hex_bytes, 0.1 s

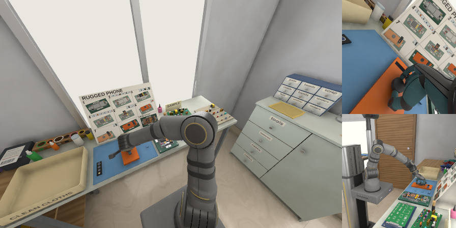R -241 574 380, 1 100 0, -45 0 89, 16, tips 14 19 91, 15 58 91, 5 37 57. Base. Camera 1440, 0 63 78, 100 0 0

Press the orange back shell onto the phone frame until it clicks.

7FE7FB7F5800800800FD2800800800800800800800800800800800800
